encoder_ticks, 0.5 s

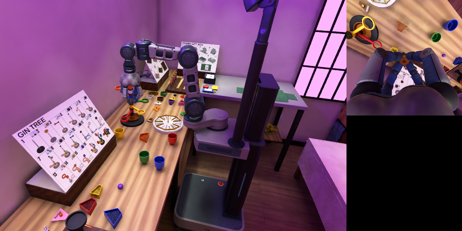R joints -36 24 4 90 -3 86 -65, 528 173 295, 0 0 -100, 18 98 0, 18, tips 0 -19 156, 19 0 156, 0 19 156, -19 0 156. Torso joints 592. Base. Camera 102 1100 802, 17 -84 -51, -97 -23 4
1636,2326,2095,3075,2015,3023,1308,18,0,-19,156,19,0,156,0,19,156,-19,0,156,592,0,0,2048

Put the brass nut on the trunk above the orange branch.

1810,2292,2186,2879,2054,3128,1129,4,0,3,144,-13,0,135,0,-14,135,14,0,134,592,0,0,2048
